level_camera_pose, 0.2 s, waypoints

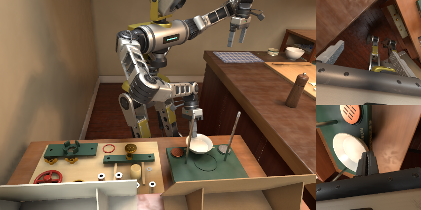R 193 625 748, 14 89 -43, -30 45 84, 4. L 406 292 1079, 0 100 0, -69 0 -72, 110. Base. Camera 703, 3 54 84, 100 -5 0
R548656437514589457470545584004 L601573520500600500431500428110 B500500500

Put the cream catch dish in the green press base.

R551656427517589457467546583000
